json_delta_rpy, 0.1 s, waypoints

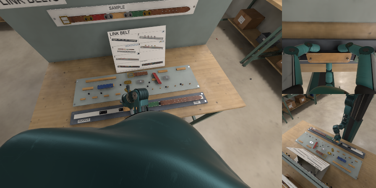R 319 168 11, 0 -2 -100, -1 -100 2, 55, tips 0 -36 142, 30 18 142, -31 18 142. Base. Head 19 62. Camera 90 21 713, 44 15 -89, 33 -95 0

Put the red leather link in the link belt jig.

{"arm": {"position": {"x": 0.0, "y": 0.0, "z": 1.4}, "rotation": {"roll": 0.3, "pitch": 0.2, "yaw": 0.0}, "grip": 0.39, "thumb": {"thumb_x": 0.0, "thumb_y": -0.8, "thumb_z": 0.2}, "index": {"index_x": 0.9, "index_y": 0.6, "index_z": 0.5}, "middle": {"middle_x": -0.6, "middle_y": 0.6, "middle_z": 0.3}}, "base": {"forward": 0.1, "left": 0.0, "turn_left": 0.0}, "head": {"pan": -0.1, "tilt": 0.0}}
